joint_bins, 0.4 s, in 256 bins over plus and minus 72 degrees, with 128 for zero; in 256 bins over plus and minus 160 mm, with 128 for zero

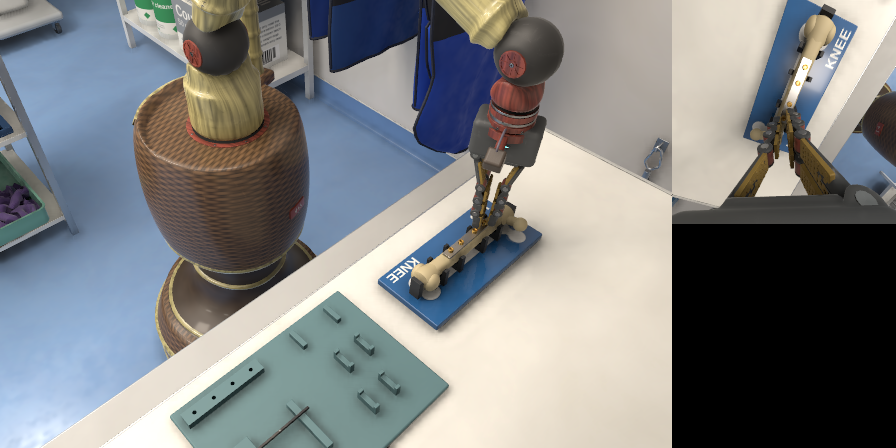R joints 12 16 23 78 0 63 -109, 646 -131 77, 0 0 -100, -99 -11 0, 7. Torso joints 46. Base. Camera 757 -825 730, -34 61 -72, 88 48 0

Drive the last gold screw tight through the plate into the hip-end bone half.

128 130 127 126 128 129 215 0 128 128 128 128
